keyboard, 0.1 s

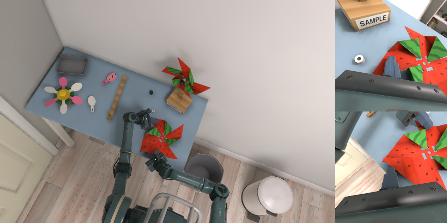R 25 1570 394, -40 71 58, 81 -2 58, 0. L 64 1595 615, 76 63 15, 18 1 -98, 0. Base. Camera 1612, 8 92 39, 100 -8 0

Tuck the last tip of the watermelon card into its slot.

R> a5 f7 w2
